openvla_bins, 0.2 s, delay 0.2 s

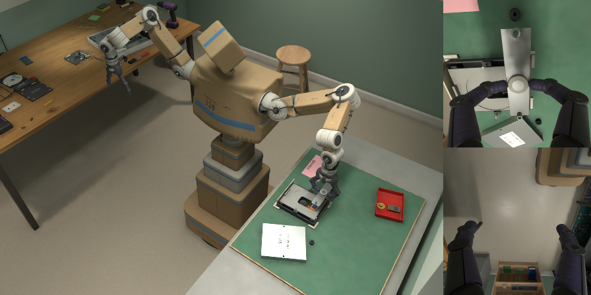R -503 -293 1900, 2 71 71, 80 41 -44, 126, tips 0 -74 146, 0 74 147. L 428 194 1636, 3 71 70, 79 41 -45, 30, tips 0 25 130, 0 -21 130. Base. Camera 1386, -2 -71 -70

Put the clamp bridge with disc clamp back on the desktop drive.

128 128 128 128 128 128 255 128 128 128 128 128 128 111 129 128 128 128 128 30 128 128 128 128 128 128 128 128 128
